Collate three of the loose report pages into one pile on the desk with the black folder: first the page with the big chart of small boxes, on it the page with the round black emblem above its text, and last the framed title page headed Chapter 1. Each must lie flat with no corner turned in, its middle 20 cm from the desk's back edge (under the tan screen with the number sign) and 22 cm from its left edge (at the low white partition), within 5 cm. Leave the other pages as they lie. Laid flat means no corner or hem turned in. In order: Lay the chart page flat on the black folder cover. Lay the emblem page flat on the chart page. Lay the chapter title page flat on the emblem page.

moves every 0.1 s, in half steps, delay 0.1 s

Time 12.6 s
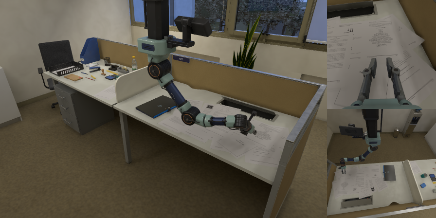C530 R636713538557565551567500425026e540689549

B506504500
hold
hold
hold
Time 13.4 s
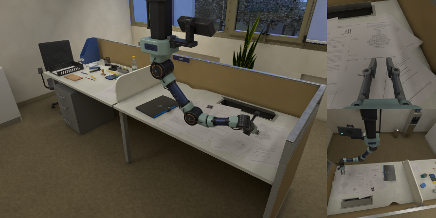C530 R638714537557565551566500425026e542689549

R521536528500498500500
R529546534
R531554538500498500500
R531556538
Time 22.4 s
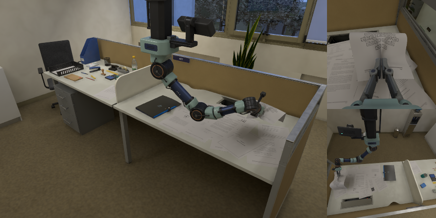C530 R649685550561555557568500427002e551682550

hold
hold
hold
hold
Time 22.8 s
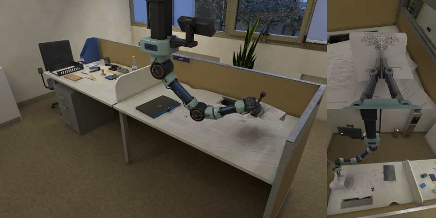C530 R649685550561555557568500427002e551682550

B495500500
B486500500
B475500500
B466501500
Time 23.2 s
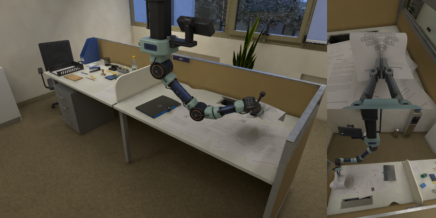C530 R647685552561555557569500427002e547682553

B457501500
B449501500
B441501500
B437501500
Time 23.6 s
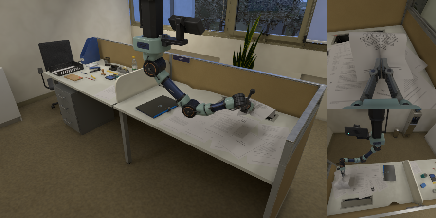C530 R633685565561555557569500427002e533682567

B431501500
B430501500
B429501500
B428501500
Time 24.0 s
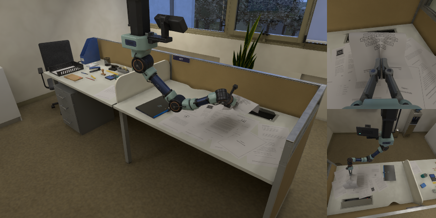C530 R612685584561555557568500427002e511682587

B430501500
B434501500
B437501500
B444501500
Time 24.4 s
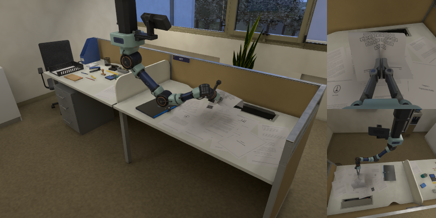C530 R591685603561555557568500427002e491682606

B451501500
B460501500
B469501500
B479500500
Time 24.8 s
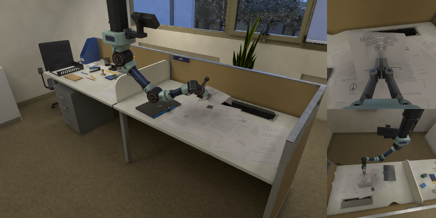C530 R576685617561555557568500427002e478682618

B489500500
hold
hold
hold
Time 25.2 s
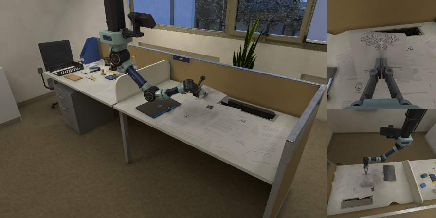C530 R573685619561555557568500427002e476682619

hold
hold
hold
hold
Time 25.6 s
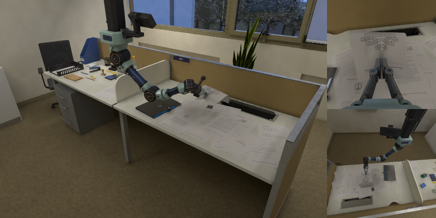C530 R574685619561555557568500427002e476682619

hold
hold
R502500517
R504500537500498500500
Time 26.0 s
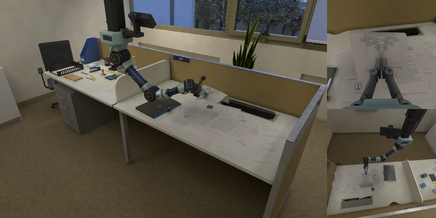C530 R573685619561555557568500427002e476683620

R504500565
R504500583500496500500
R500502601500496500500
R498500607500494500500
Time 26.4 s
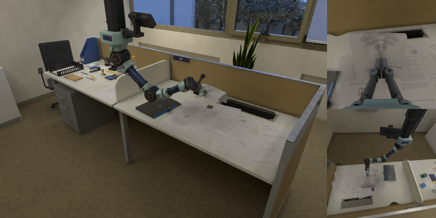C530 R574685633560555558570500428002e475686628

R492500610
R490500613501494498500
R484500611501494498500
R482500610502494501500
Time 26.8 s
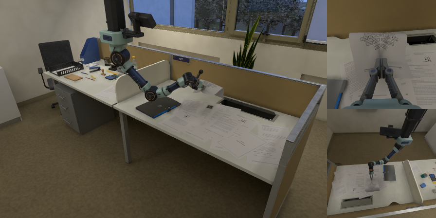C530 R573685657558555560572499431002e473690638

R478500609502494501500
R472500609
R465500609501494498500
R463500604500494500500
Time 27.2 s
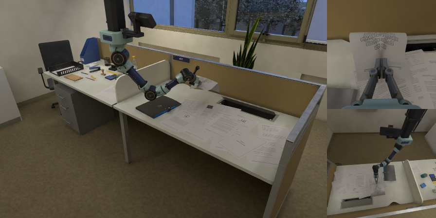C530 R568685679556555562574500433002e470694648

R462500600500494500500
R458500605500494500500
R452500603501494498500
R447500602501494498500
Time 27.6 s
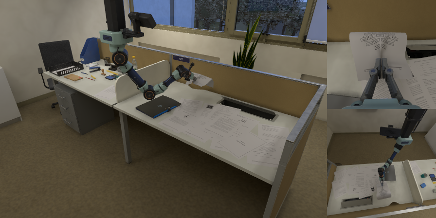C530 R560685701553555564577500436002e465696657

R444500594500494500500
R442500592502494501500
R438500591502494501500
R434500590
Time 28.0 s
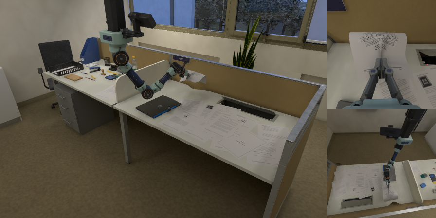C530 R549685721551554567579500439002e459699664

R430500585500494500500
R427500582500494500500
R423500581500494500500
R422502576500494500500
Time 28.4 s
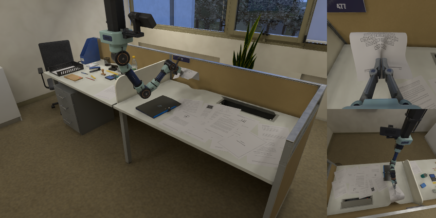C530 R534685739549555568581500442002e453701670

R422512570500494500500
R424528561499494502500
R442554543497496503500
R465576523497498503500
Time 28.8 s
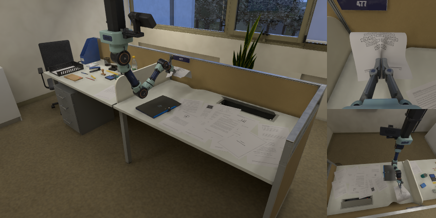C530 R519689754546556569583499445002e444703673

R485588506496498505500
R491588495495498503500
R495582488495500503500
R491574482496500502500
